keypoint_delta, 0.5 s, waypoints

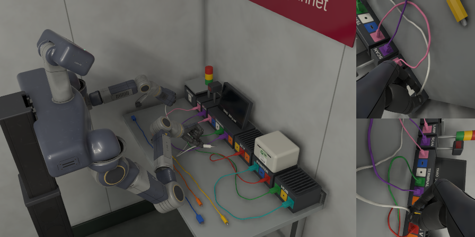R 53 1012 1259, 70 70 -17, 24 0 97, 0, tips 15 38 125, 17 54 126, 7 44 69, -10 41 60, -21 40 55. L -93 1015 1638, 15 52 84, -79 -44 42, 0, tips 15 -38 124, 16 -56 125, 6 -44 69, -10 -41 61, -21 -40 55. Base. Camera 1091, -3 57 82, 100 5 0

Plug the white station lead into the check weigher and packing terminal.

R491501573508502581489502581t501508498i501492498m500500501r500500500l500500500 L484502525557490491544498483t501496498i501504499m500500500r500501500l500500500 B500500500
